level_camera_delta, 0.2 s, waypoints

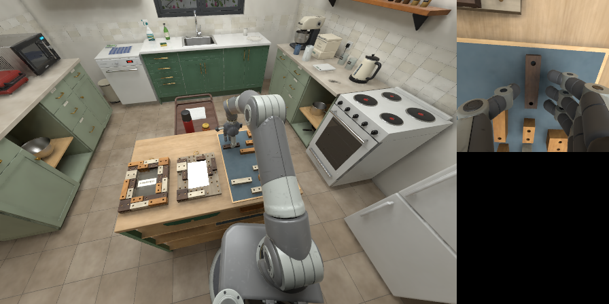R 20 755 697, -1 100 1, -22 -1 98, 44, tips 0 -34 176, 30 33 178, 0 33 178, -30 32 179. Base. Camera 815, 0 78 63, 100 0 0

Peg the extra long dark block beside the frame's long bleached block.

R500520500500500500491t500506499i500495500m500494499r500494499 B500500500
